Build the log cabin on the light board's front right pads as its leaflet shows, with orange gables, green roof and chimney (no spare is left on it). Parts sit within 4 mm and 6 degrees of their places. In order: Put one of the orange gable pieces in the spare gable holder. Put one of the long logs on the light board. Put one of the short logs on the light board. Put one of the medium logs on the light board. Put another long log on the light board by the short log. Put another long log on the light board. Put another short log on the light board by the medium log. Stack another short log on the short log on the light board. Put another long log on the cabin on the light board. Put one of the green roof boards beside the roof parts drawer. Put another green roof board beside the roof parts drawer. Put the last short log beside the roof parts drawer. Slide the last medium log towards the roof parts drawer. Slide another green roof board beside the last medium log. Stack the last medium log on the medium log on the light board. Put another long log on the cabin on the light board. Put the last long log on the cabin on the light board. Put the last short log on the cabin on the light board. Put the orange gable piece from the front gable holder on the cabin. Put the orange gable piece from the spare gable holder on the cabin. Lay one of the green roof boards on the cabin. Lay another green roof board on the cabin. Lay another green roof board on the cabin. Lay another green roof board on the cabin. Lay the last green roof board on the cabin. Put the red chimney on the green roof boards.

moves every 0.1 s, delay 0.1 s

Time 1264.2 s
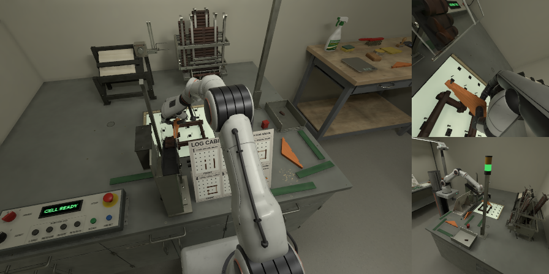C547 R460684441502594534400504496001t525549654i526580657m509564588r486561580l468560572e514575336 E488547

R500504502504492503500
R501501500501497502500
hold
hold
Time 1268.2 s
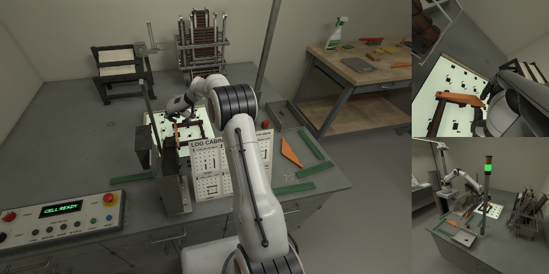C547 R468682443510598518405503531014t524542654i525592657m509562605r486557594l469555584e516572334 E488547

R518496501493529498500
R519499500493528497500
R520501500494528496500
R521502500495528496500
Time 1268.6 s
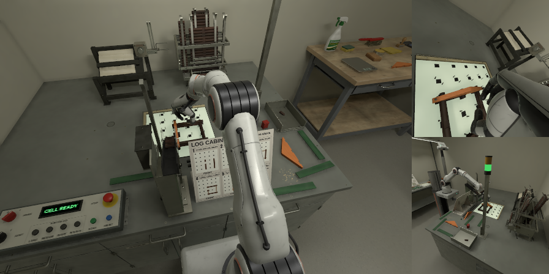C547 R475681442515599502424510565014t524542654i525592657m509562605r486557594l469555584e516570333 E488547

R523503500495528496500
R525504499495530496500
R525504498496531496500
R525503497497532496500
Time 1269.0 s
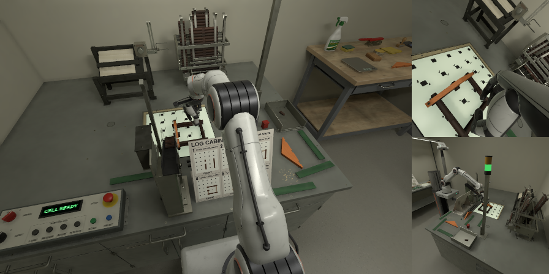C547 R485683442515598486460520590014t524542654i525592657m509562605r486557594l469555584e516570332 E488547

R526502496498534496500
R527502495499535496500
R527502495500536496500
R527503494500535495500
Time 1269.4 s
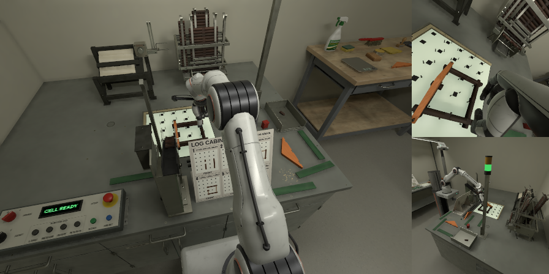C547 R496684440507597476510524597014t524542654i525592657m509562605r486557594l469555584e516570332 E488547

R527504493501536494500
R526504492502536494500
R525504491502535494500
R526504490502535494500
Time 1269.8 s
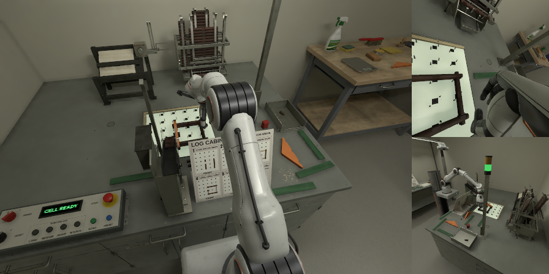C547 R506686438498597476560520577014t524542654i525592657m509562605r486557594l469555584e515572333 E488547

R526505489503535493500
R526505488503535493500
R524505488504535493500
R524504488504535493500
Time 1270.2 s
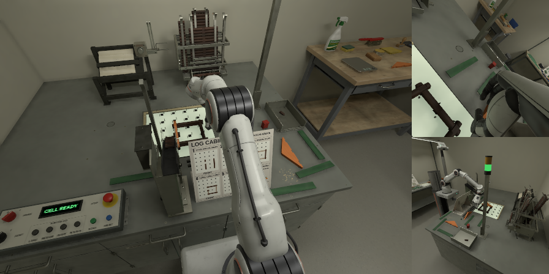C547 R517688434494599484593512535014t524542654i525592657m509562605r486557594l469555584e515576336 E488547

R524505487504535494500
R524505487505536494500
R523505487505535494500
R523505486504535494500
